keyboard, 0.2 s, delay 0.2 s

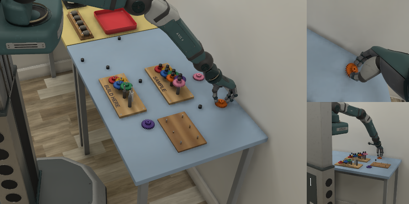R 339 1068 1213, 0 100 0, 99 0 14, 30, tips 15 24 124, 24 69 126, 7 70 126. Base. Camera 1096, 4 67 74, 100 -6 0

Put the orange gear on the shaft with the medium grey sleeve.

> x1 thumb 0 2 0 index 0 -3 0 middle 0 -3 0
